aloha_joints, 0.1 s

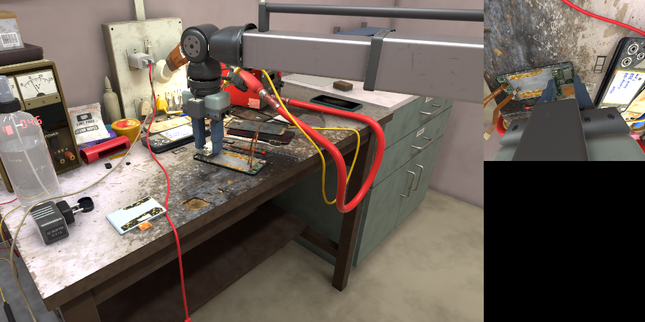R joints -64 90 198 196 0 -90 -88, 447 801 27, 0 0 -100, 48 88 0, 36. Camera -235 701 357, 88 3 -48, 3 -100 -1
[-1.111, 1.576, 0.198, 0.196, -0.001, -1.576, -1.529, 0.38]

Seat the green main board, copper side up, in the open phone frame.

[-1.111, 1.572, 0.194, 0.192, 0.001, -1.535, -1.538, 0.32]
